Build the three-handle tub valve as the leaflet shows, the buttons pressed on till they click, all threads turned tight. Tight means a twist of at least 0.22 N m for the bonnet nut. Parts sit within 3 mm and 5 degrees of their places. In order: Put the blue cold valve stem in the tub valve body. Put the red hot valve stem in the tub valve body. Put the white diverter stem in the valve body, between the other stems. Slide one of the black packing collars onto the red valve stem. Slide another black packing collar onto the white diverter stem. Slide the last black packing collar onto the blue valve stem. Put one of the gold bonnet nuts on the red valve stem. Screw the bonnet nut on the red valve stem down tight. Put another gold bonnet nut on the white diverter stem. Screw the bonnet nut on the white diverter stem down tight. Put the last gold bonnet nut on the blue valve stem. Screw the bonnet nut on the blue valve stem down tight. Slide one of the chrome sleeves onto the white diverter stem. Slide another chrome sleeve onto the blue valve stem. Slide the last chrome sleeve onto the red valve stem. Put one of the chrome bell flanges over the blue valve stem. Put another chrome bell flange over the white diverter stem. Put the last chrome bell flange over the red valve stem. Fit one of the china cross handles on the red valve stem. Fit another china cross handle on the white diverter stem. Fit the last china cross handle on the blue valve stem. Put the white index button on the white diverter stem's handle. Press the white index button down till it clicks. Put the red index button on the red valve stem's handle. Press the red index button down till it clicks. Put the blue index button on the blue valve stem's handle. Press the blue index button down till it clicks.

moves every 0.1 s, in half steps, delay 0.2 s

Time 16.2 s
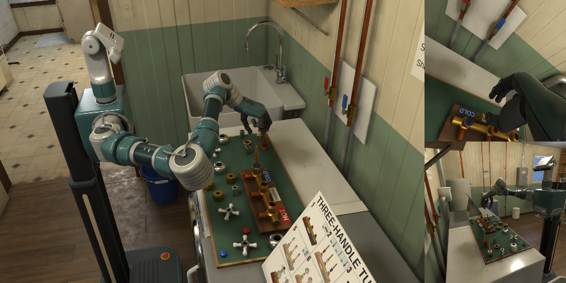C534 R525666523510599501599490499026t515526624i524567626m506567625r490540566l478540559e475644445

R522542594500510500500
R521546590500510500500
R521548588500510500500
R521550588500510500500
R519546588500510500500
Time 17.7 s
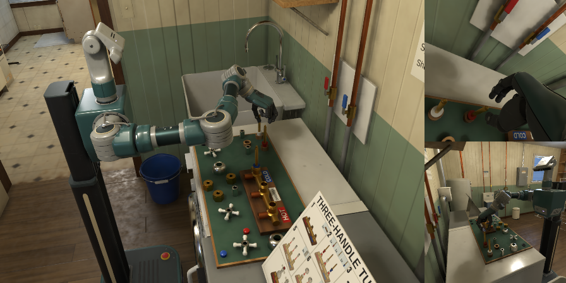C534 R537686572507600499598493480026t515526624i524567626m506567625r490540566l478540559e490649496

R500562500t500502500i499498500m500499500
R498570500t500507499i499496499m500497499r500500499l501500499
R496574501t500503500i500498500m500497500r500500501l500499501
R498566502t500504499i500497499m500498499r499500500l500499500
R498552502t500499501i500500501m500500501r500500501l500500501
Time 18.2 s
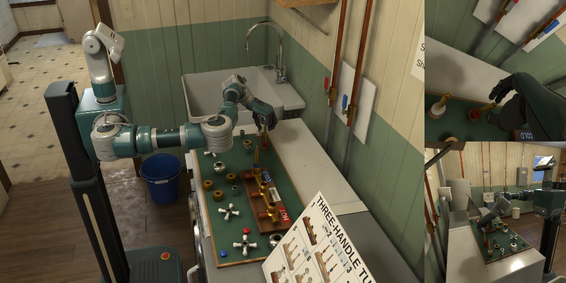C534 R538697572508600498598492480021t515529624i523564625m506566625r490540566l479540559e491654495

R498534502t500501500i500499500m500499500
R498516502t500506498i500497499m500497499r500500498l501501499
Rt500501500i500499500m500499500r499500500l501500500
Rt500498501i500501501r499500500
Rt500498501i500500501m500500501r500500501l500500501
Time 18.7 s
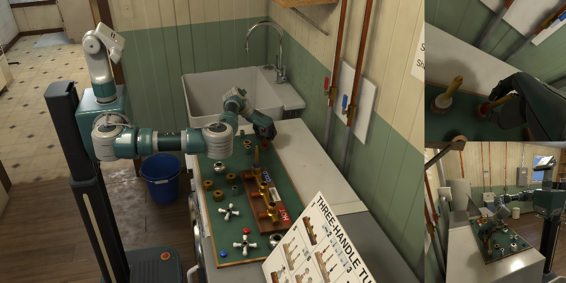C534 R538709572508600499598492480015t515533624i524562625m506563625r490540566l479539560e490659495

Rt500503501i500495500m500496501
Rt500505500i500493499
Rt500505500i500494500m500495500
Rt500505500i500495500m500494500
Rt500505500i500495500m500494500
